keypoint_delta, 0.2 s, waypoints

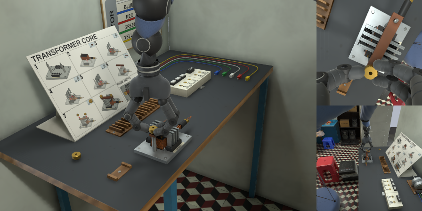R -39 492 793, 0 100 0, 98 0 -20, 13, tips 0 -19 159, 15 16 160, -15 16 160. Camera 1390, -2 46 89, 100 5 0

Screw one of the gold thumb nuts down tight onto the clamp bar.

R500500501518499506485499496t500505497i500496498m500497498
